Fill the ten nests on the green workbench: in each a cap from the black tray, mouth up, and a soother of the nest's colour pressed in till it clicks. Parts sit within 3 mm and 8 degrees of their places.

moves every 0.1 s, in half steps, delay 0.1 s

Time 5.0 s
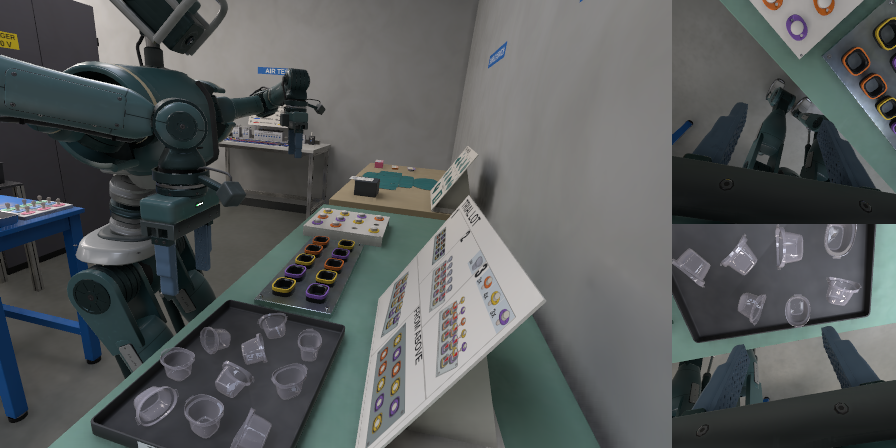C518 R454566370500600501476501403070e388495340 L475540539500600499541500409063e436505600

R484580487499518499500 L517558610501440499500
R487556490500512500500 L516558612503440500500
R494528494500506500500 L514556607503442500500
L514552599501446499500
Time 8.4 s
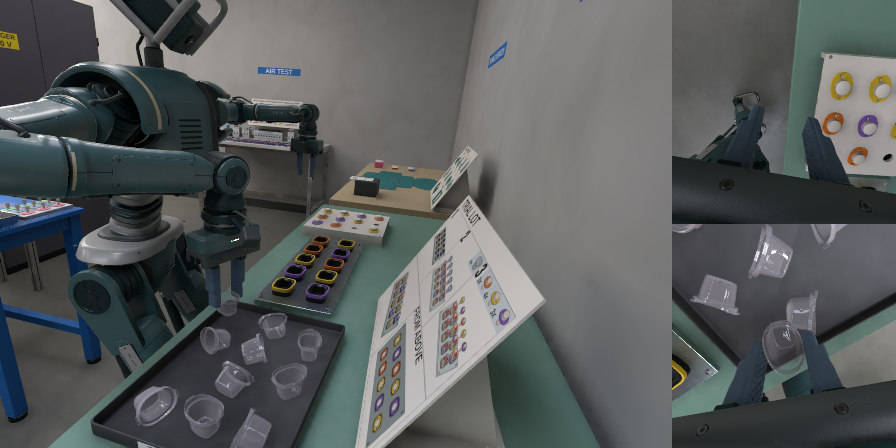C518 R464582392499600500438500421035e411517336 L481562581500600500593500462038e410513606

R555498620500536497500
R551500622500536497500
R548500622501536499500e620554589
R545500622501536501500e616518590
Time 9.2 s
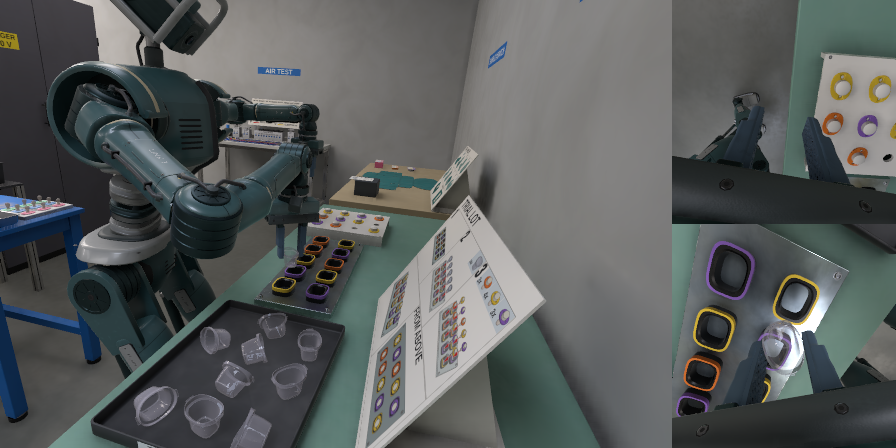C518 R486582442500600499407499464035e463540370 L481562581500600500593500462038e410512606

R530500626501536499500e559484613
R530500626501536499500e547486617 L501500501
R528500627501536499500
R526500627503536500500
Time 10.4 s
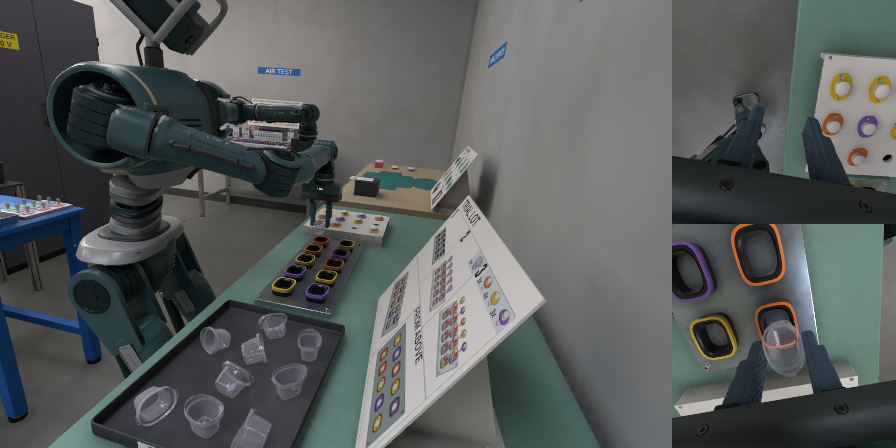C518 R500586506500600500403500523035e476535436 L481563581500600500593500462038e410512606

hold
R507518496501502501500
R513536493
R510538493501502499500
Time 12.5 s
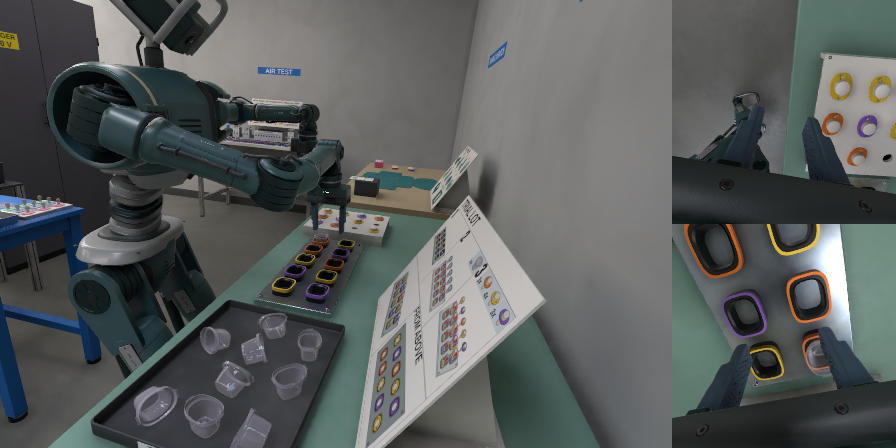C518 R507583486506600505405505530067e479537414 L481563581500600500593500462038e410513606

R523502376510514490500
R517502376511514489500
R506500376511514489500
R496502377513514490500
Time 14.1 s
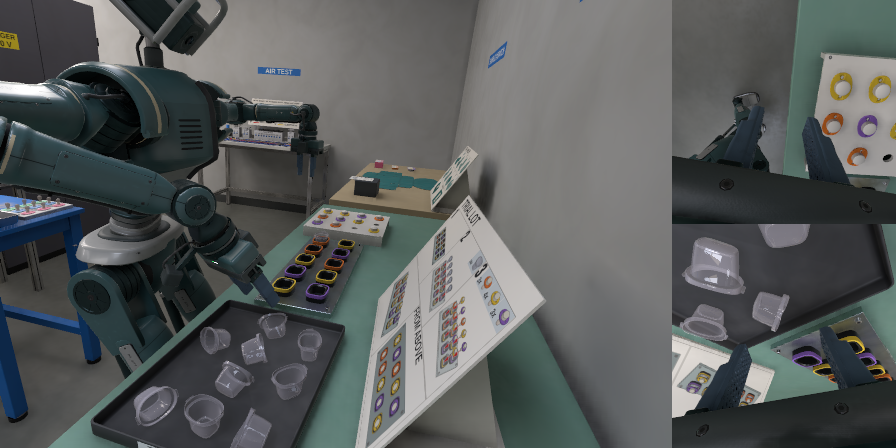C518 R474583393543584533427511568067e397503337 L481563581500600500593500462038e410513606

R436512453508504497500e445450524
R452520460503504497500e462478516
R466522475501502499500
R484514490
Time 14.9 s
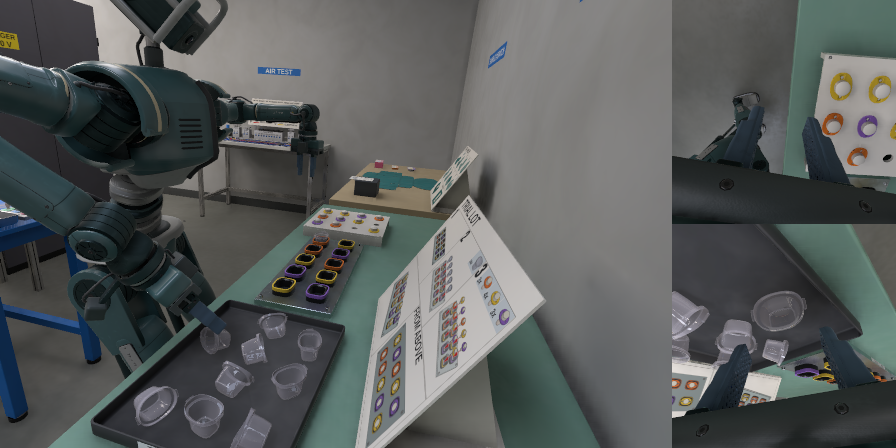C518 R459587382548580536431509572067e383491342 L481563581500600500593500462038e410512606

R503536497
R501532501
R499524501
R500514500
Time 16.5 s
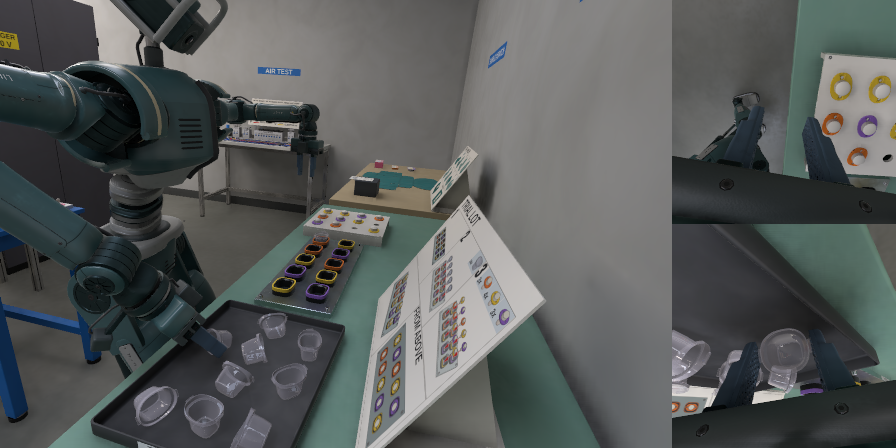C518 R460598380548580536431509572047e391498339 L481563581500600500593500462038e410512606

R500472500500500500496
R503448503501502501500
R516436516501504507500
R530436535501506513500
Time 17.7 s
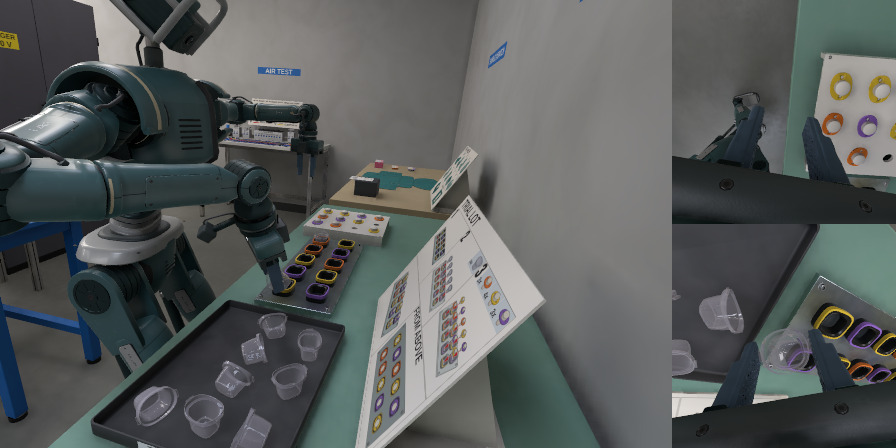C518 R482581411514594531455478587047e419525338 L481563581500600500593500462038e410512606

R544500617493526547500e657572603
R538500620490526547500
R531500622489526545500
R523500624486526542500
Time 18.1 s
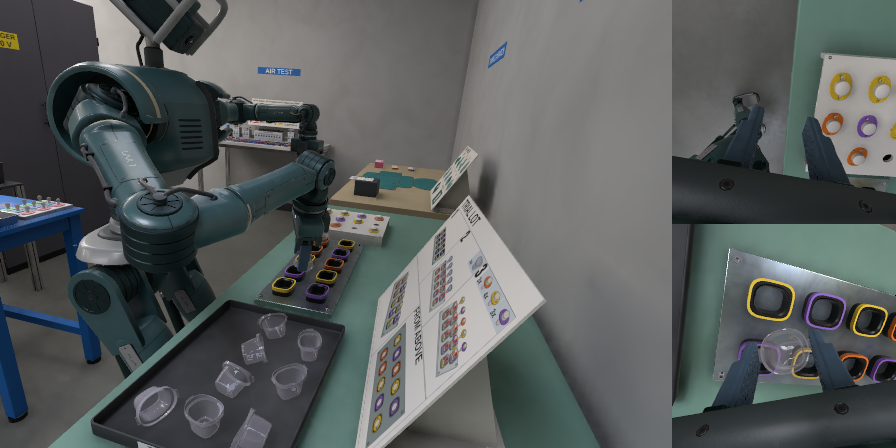C518 R491581432489596526478472593047e453541359 L481563581500600500593500462038e410513606

R516500626483526542500
R509500627482526544500e574492641
R506500627480524542500e559478641
R503504622480522540500e543480644
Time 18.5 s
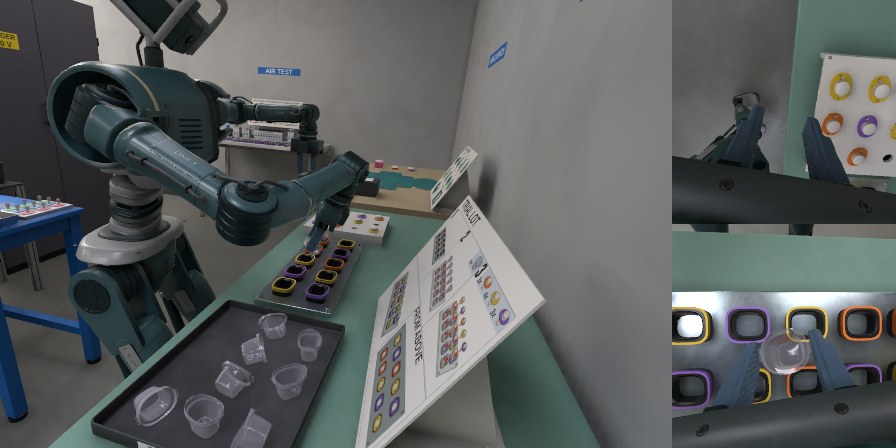C518 R495581462459589519508483598047e472542388 L481562581500600500593500462038e410512606

R500508619480522537500
R497516596484516527500
R497526565492508514500
R499522533499504504500
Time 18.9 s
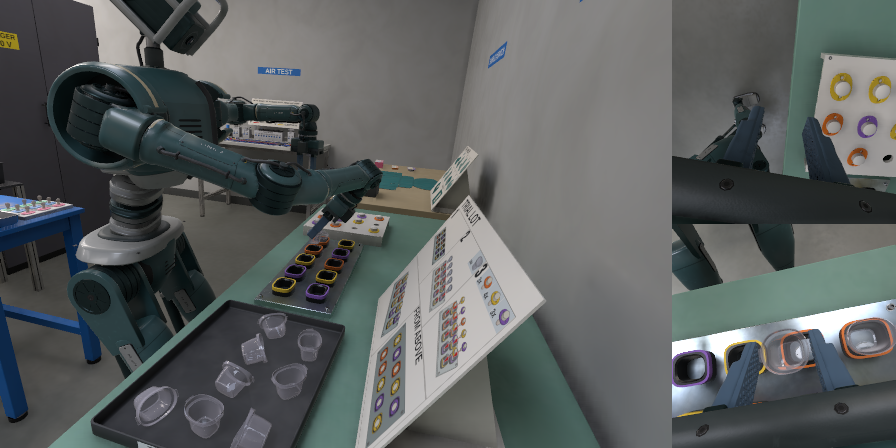C518 R495583483441580514522498598047e478539419 L481563581500600500593500462038e410513606

R500512511500502500500
hold
hold
R500514500
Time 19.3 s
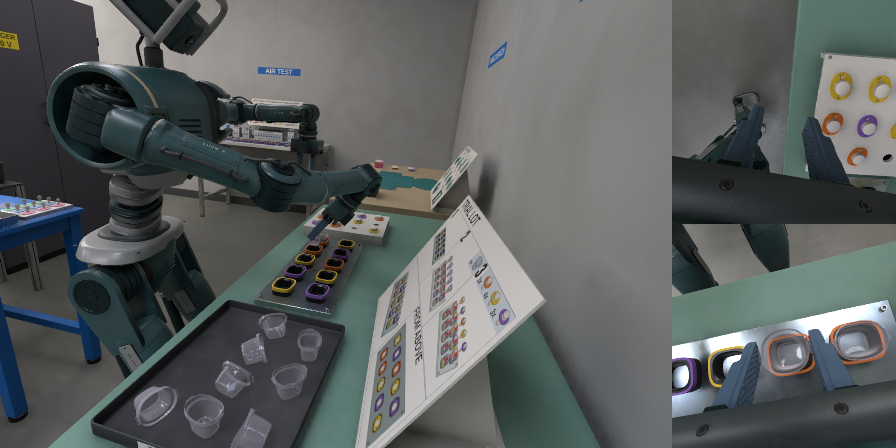C518 R495586487440579515524500597047e478539425 L481563581500600500593500462038e410513606

R500526500501500499500
R499530499
R500526500
R500518500
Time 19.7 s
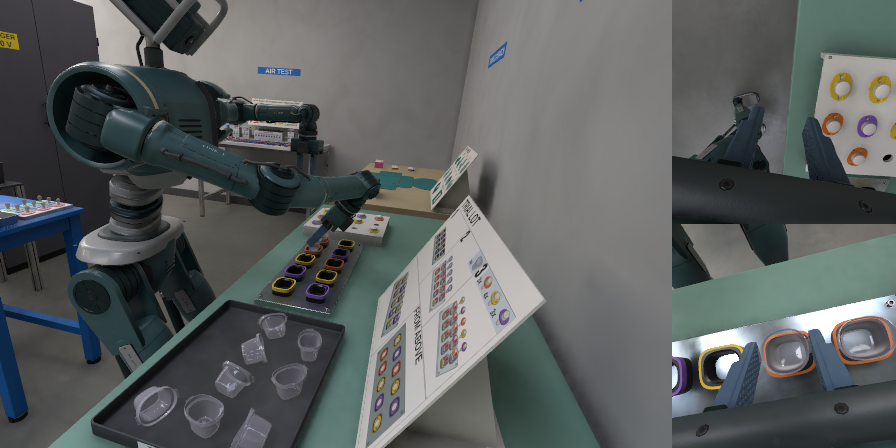C518 R495591487440579515524499597047e477541425 L481563581500600500593500462038e410513606

R500512500500500500513
hold
hold
hold
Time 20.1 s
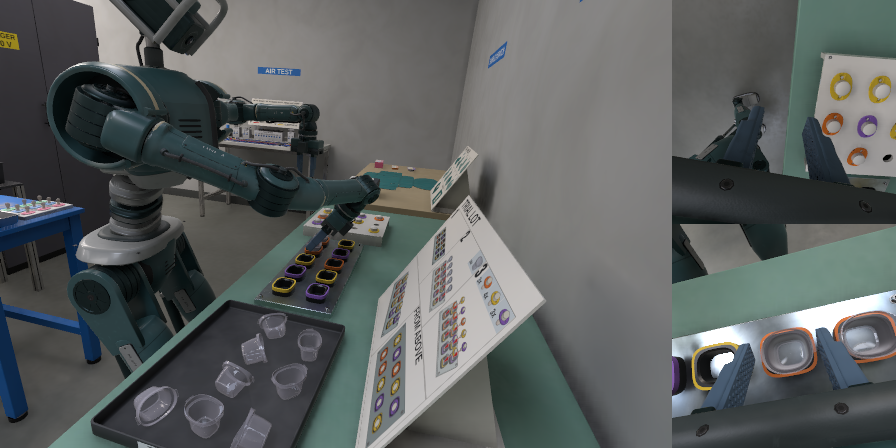C518 R495593487440579515524499597060e476542425 L481563581500600500593500462038e410513606

hold
R500496500
R500490500
R500470500
R500452494499500499500
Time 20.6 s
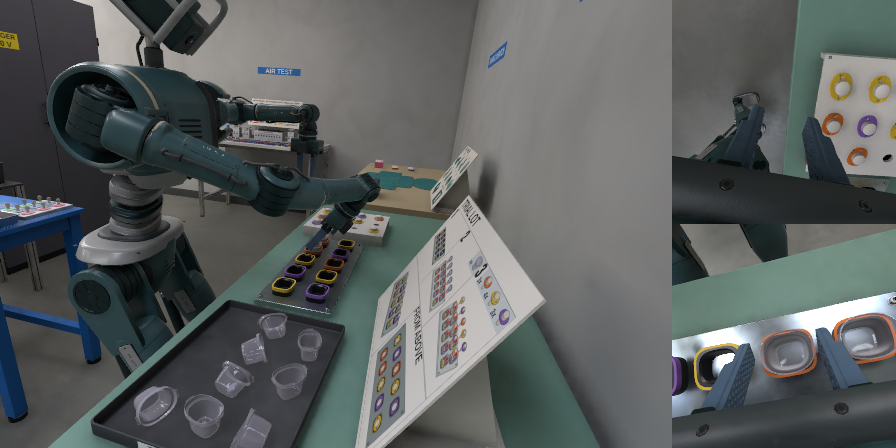C518 R495591487440579515524499597060e477541425 L481563581500600500593500462038e410513606

R499450467490506493500
R493462434477512486506e514472418
R489478401467518479500e511466395
R487488385462522473500e506450387
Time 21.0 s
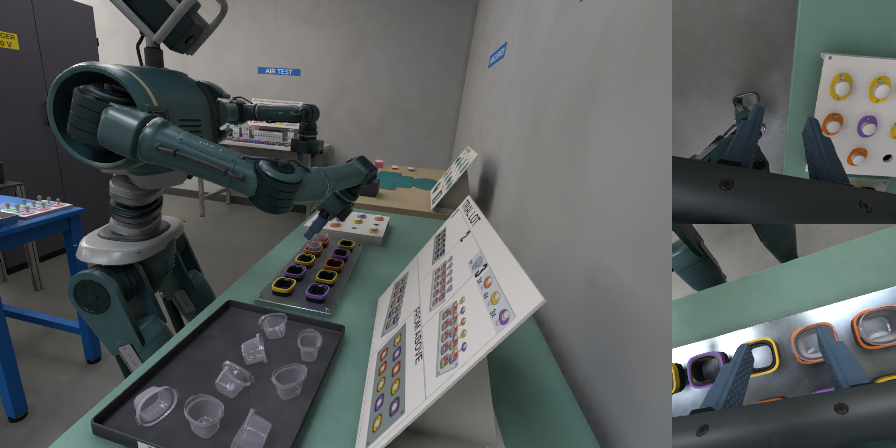C518 R494582477447584509530508595065e479537415 L481563581500600500593500462038e410513606

R484496377459526470500e496450388
R483500376459528468500
R484502374460528466500
R486500376462528465500
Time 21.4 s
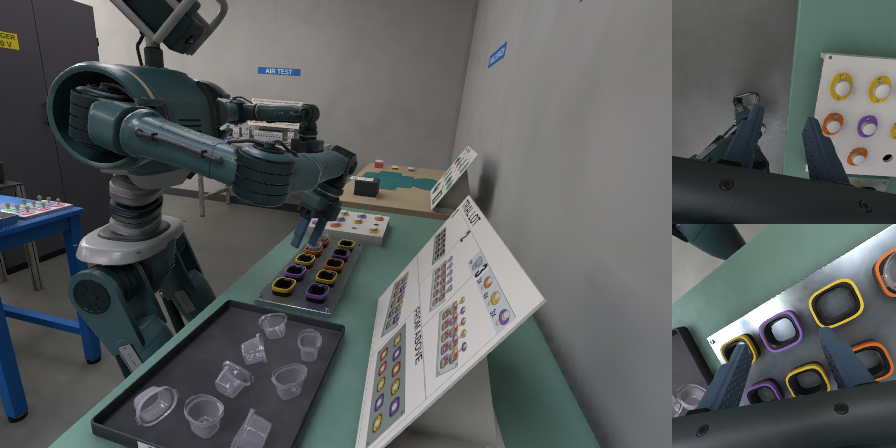C518 R490581452468594491551525582066e478528392 L481563581500600500593500462038e410513606

R486500376465528462500
R486500376466528460500e463458421
R484500374469528460500e458454424
R486500376470526459500e452468429
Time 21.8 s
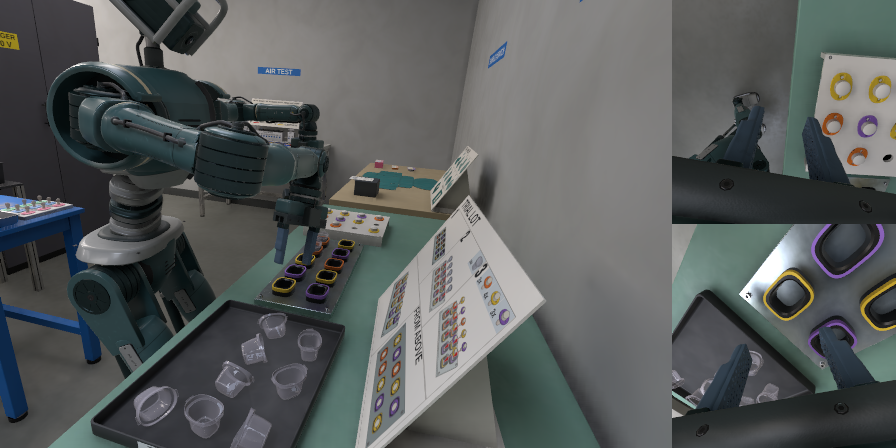C518 R487581429488596474571527565066e471520373 L481563581500600500593500462038e410513606

R486506381475526458500e446486435
R487514391477524460500
R490522419484516473500
R491526449492508486500
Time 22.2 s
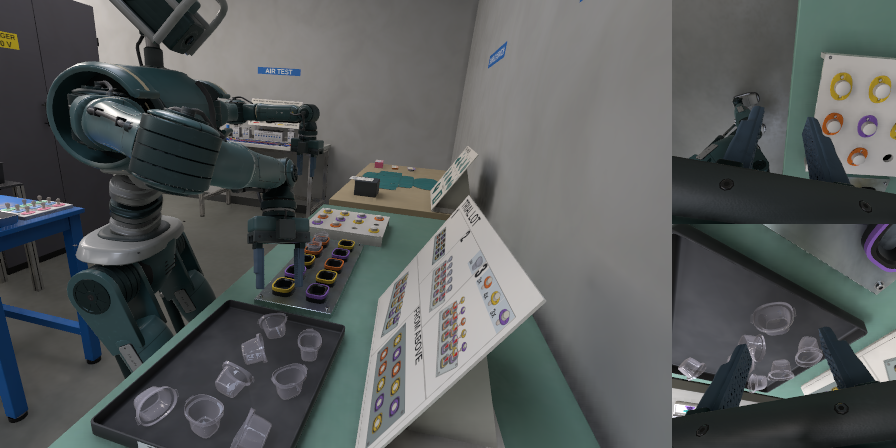C518 R483583401511589455589511543066e460516358 L481563581500600500593500462038e410513606

R496518476
R499508493499500499500
hold
hold
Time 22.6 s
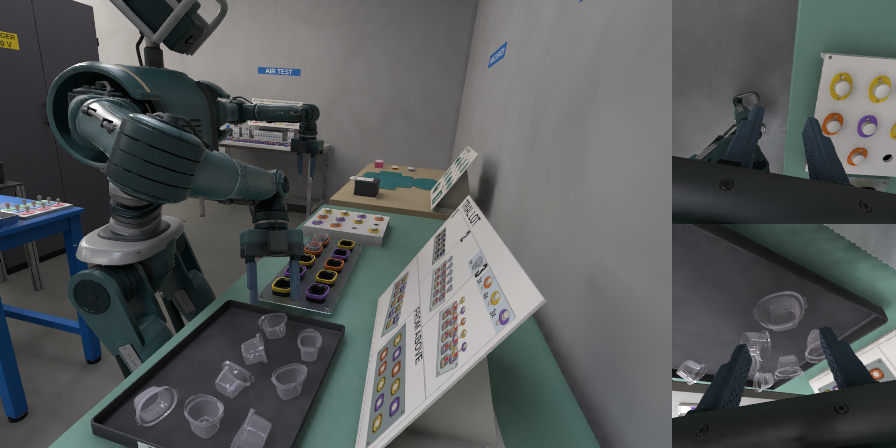C518 R482586397513587452591509541066e455518355 L481563581500600500593500462038e410513606

R499516499
R497530497499502501500
R496536499
R497534500500502500500
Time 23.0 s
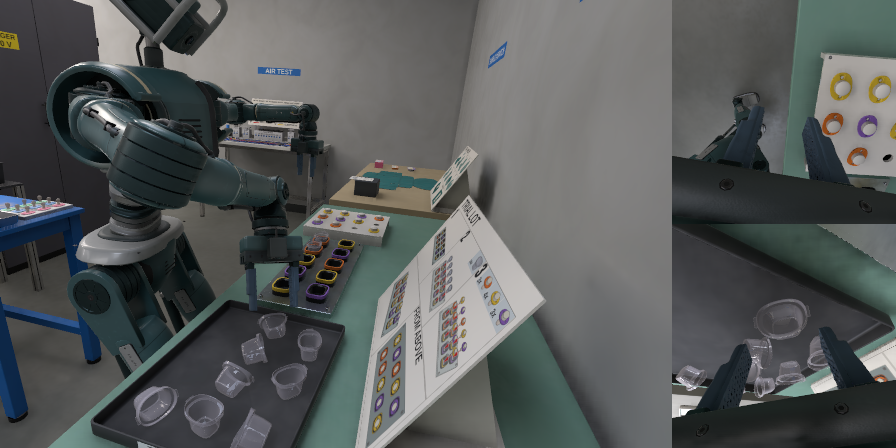C518 R482591396512587452591510541066e456520355 L481563581500600500593500462038e410513606

R500524500
R500514500
R499506499
R496504499
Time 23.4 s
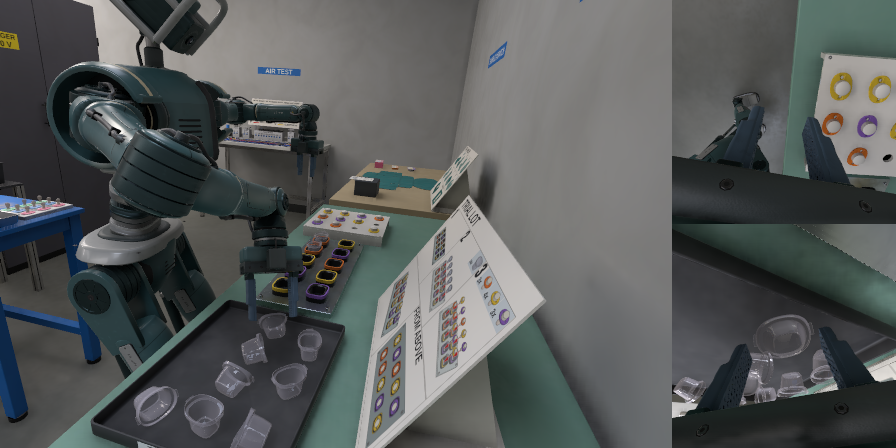C518 R482595396512587452591509540066e456522356 L481563581500600500593500462038e410513606

R497508500
R500514500
R500512500
R500508500500500500478
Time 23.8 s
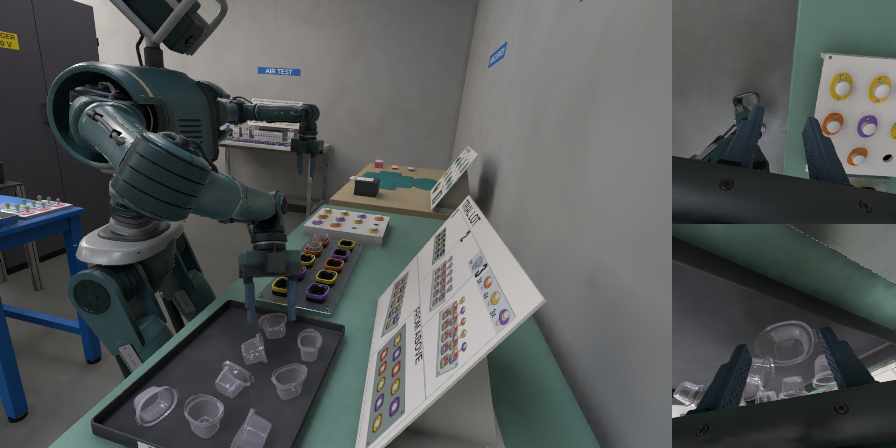C518 R481597396512587452591509540066e456523356 L481563581500600500593500462038e410513606

hold
R500502500
hold
hold
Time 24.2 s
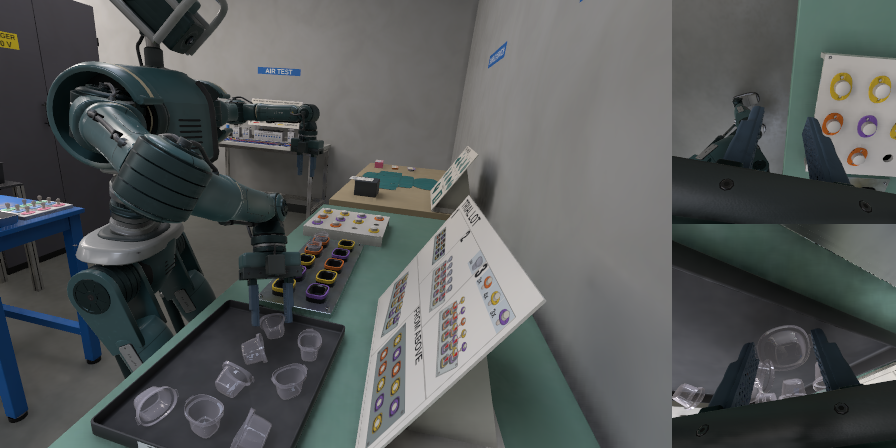C518 R481598396512587452591509540049e456524356 L481563581500600500593500462038e410513606

R500498500
R500494500
R500472500
R500448503501500501500e497468492
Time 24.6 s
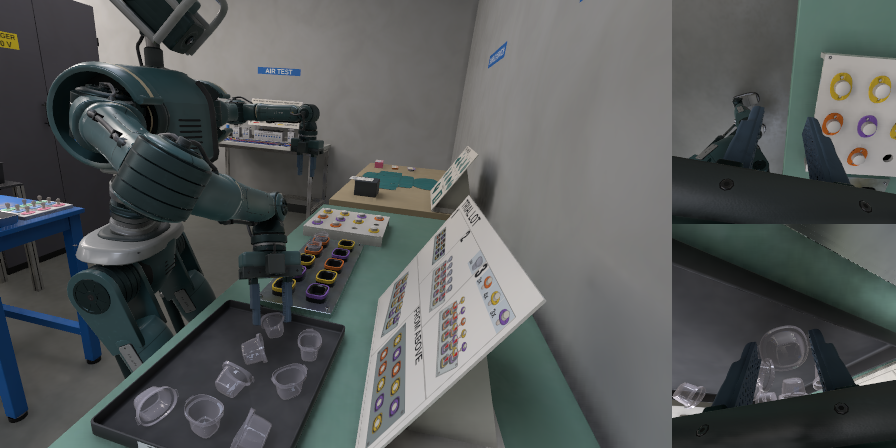C518 R481597396512587452591510540047e456524356 L481563581500600500593500462038e410513606

R503434523504496510500
R507434549510488524500
R513450581518480541500
R514470605527474552500
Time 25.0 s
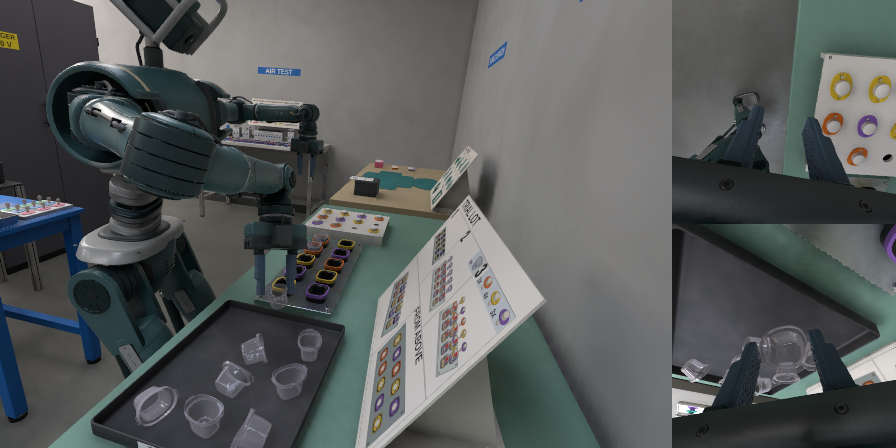C518 R482585401507589456588515544047e458517357 L481563581500600500593500462038e410512606

R513488617535470555500
R511496619541468555500
R513500617544468552500
R513502617547470549500
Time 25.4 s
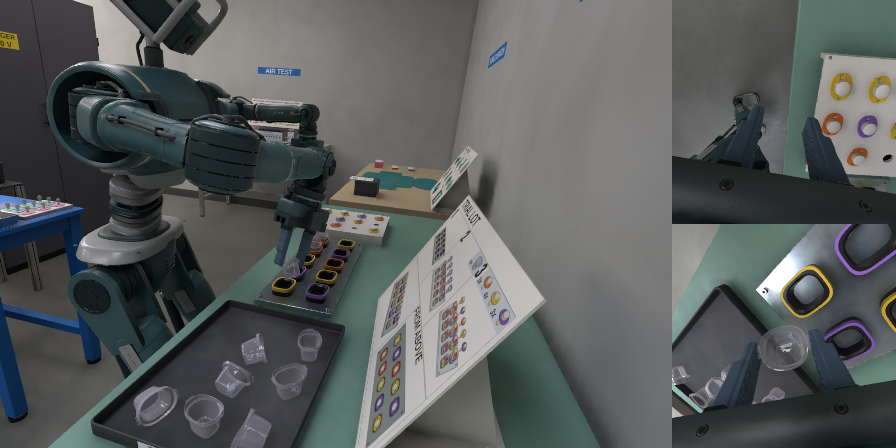C518 R485580428474594480563532571047e469518370 L481563581500600500593500462038e410512606

R513502617548470548500
R513504617551470545500
R511508613552474541500
R510512606550478535500
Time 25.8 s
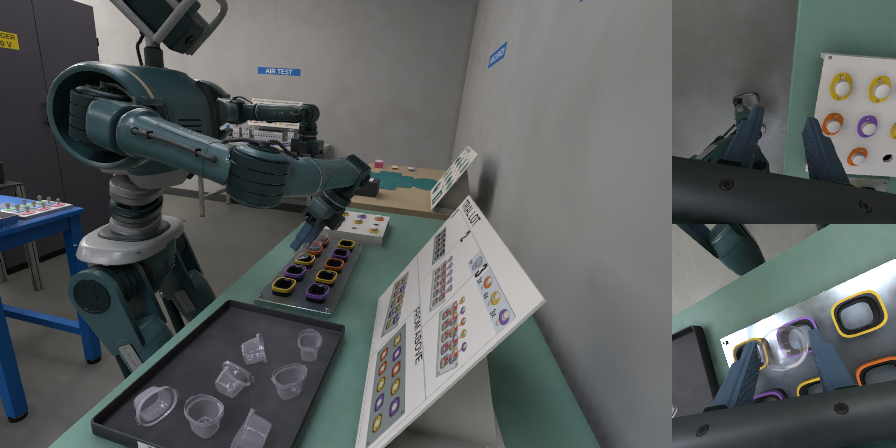C518 R489580453445583504535519592047e477527388 L481563581500600500593500462038e410512606

R509520582538484524500
R506528554523492514500
R501522524
R501508507503500500500
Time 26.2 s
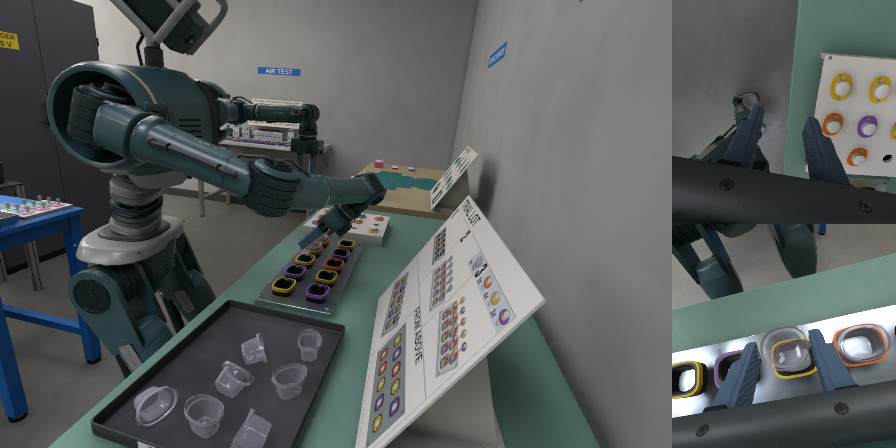C518 R491584469431570517524500597047e479536405 L481563581500600500593500462038e410512606

hold
hold
R501520499500500500500
R503536497
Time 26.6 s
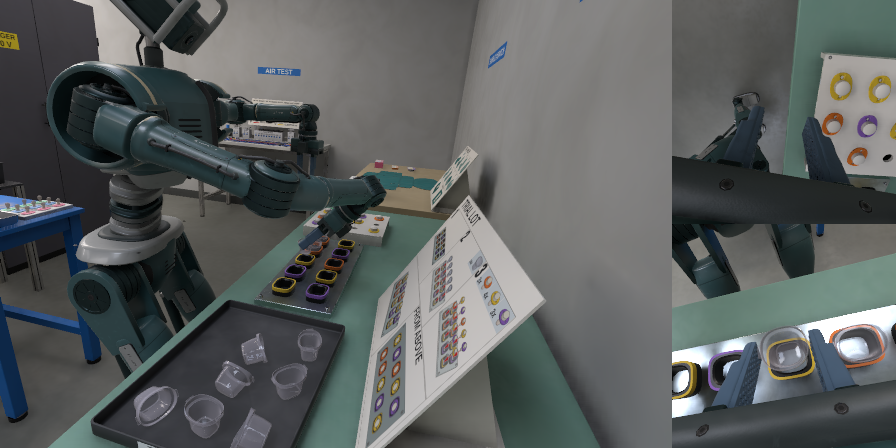C518 R491585469432571517524500597047e479536405 L481563581500600500593500462038e410512606

R501536499
R500528500501500499500
R500520500
R499512499500500500513
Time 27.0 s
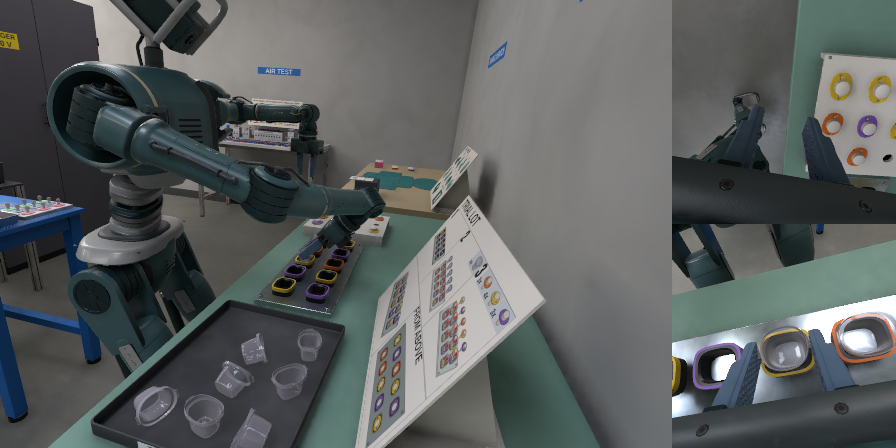C518 R491592469432571518524499597047e478539407 L481563581500600500593500462038e410512606

R500506500
hold
R500500500
hold
R500496500
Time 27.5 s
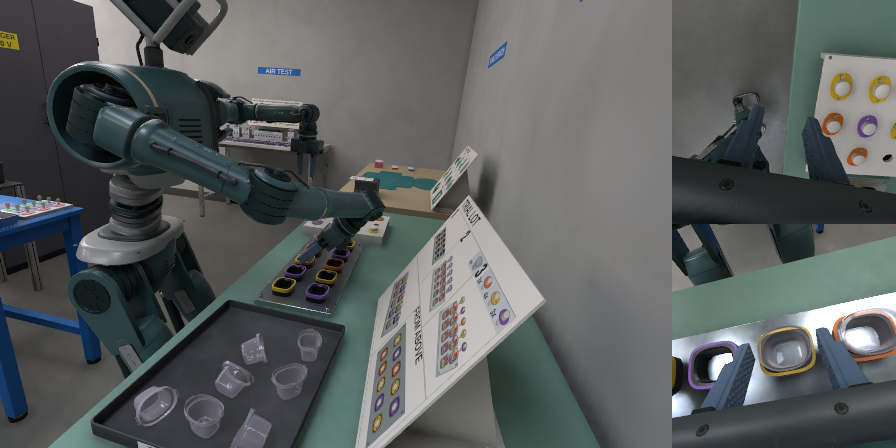C518 R491593469431571518524499597060e478540407 L481563581500600500593500462038e410512606

R500488500
R500468500
R500452494
R497452466501496496500
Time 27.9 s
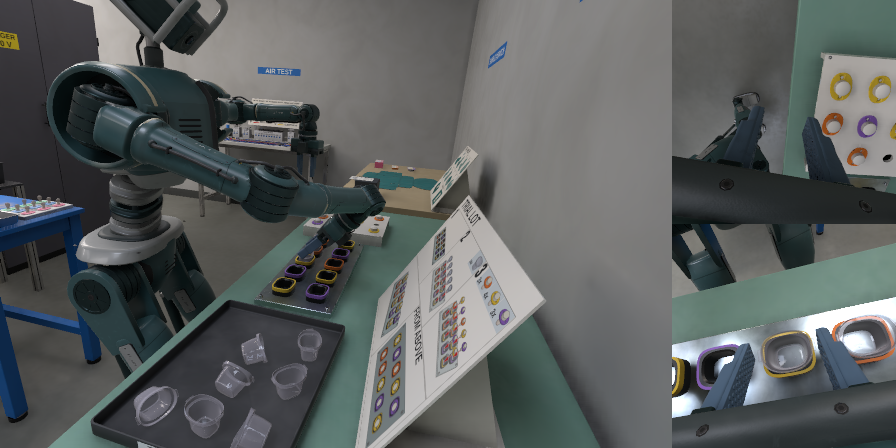C518 R491589469432571518524499597060e478539406 L481563581500600500593500462038e410512606

R494462432503490492506
R493476402506486486500
R490488383507482484500
R489496376504480484500
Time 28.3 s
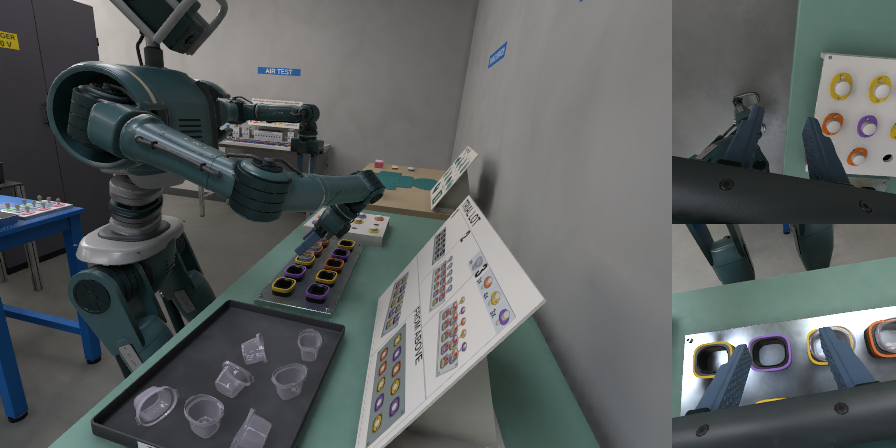C518 R490582453436576515516494599066e477534392 L481563581500600500593500462038e410512606

R489498376504478484500
R489500376504478484500
R487500374504478484500
R487502374503478486500
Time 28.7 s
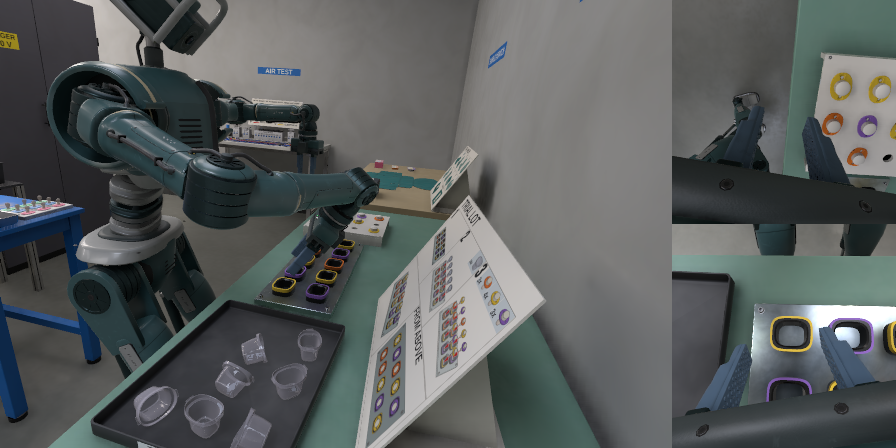C518 R487581426444583508500490599066e468530371 L481563581500600500593500462038e410512606

R489500376503476486500
R487500377501476487500
R487502377500476486500
R487508380500478486500
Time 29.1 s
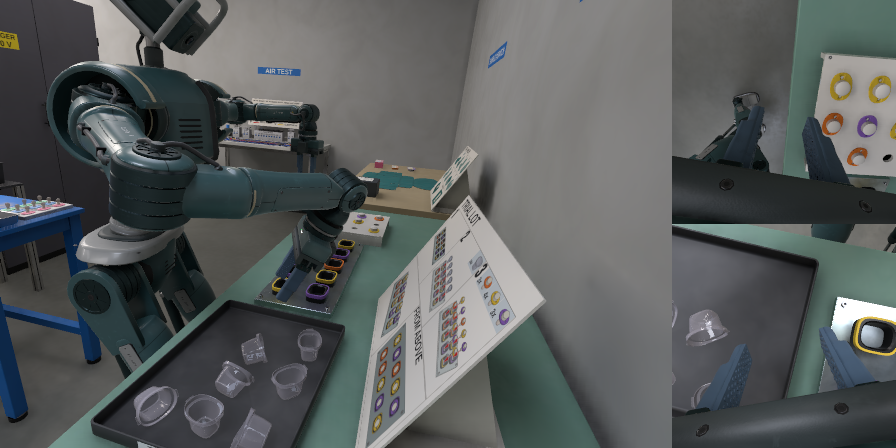C518 R484581400453588501482489598066e454526355 L481563581500600500593500462038e410512606

R489514390500480489500
R491522418500486494500
R494526446500492497500
R497518475499496499500
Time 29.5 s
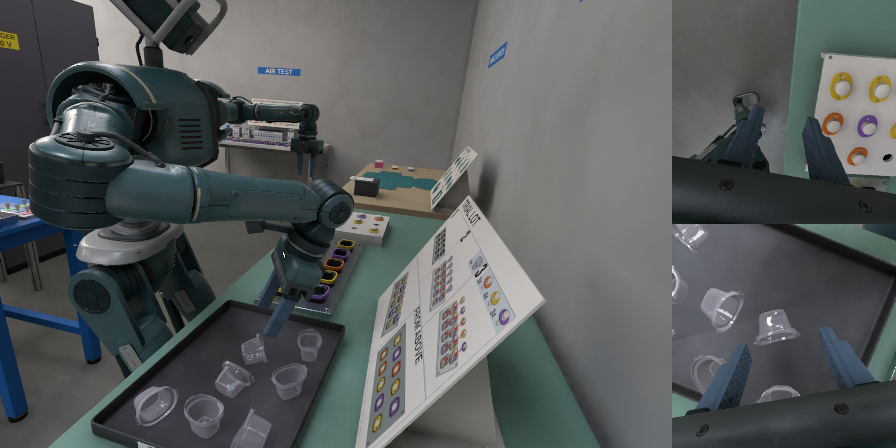C518 R481584381460591496470490595066e441523345 L481562581500600500593500462038e410512606

hold
hold
R501500501
R501502501
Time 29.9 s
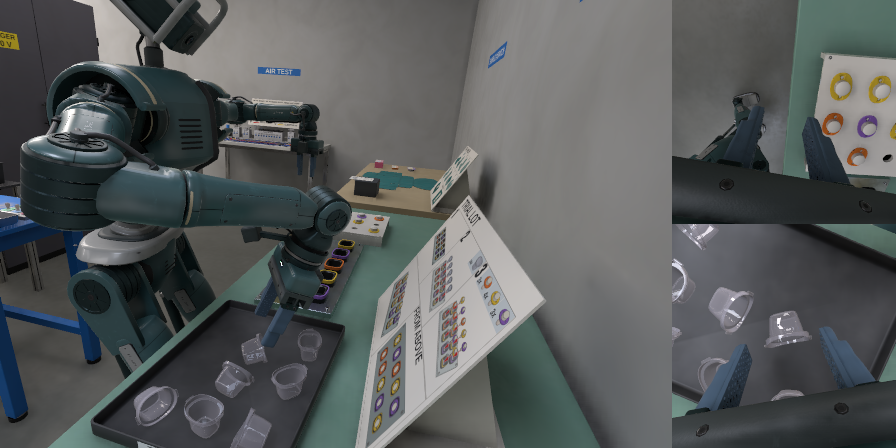C518 R481587377460592495468491594066e439524345 L481563581500600500593500462038e410512606

R496512504
R493524507501498499500
R494532506
R497534503
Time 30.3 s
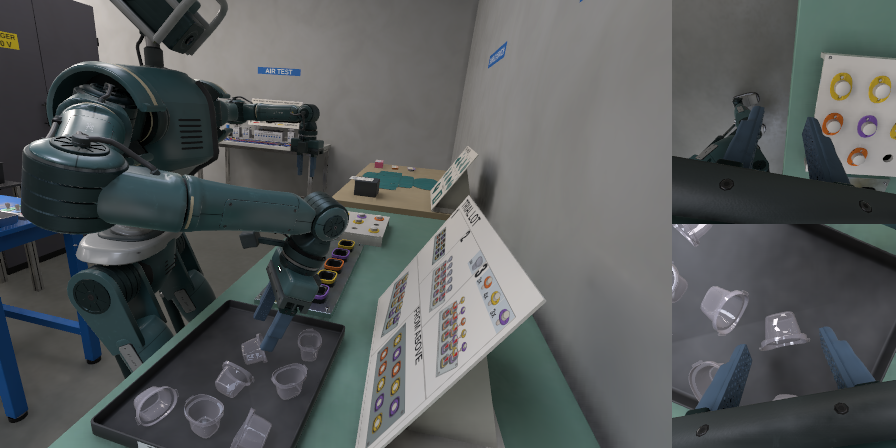C518 R480590378461592495467491594066e439524345 L481563581500600500593500462038e410512606

R500536500
R500532500e506502503
R500522500
R500512500500500500478
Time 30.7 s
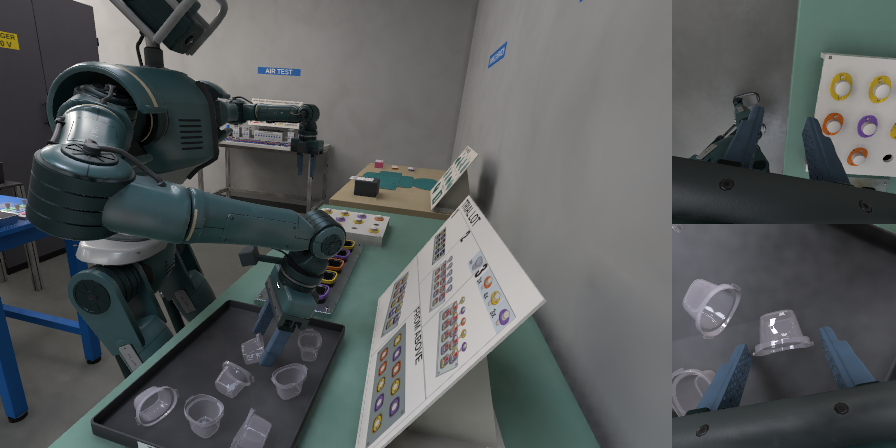C518 R480597378461592495467491594066e440526345 L481563581500600500593500462038e410513606

R500506500
R500504500
hold
hold
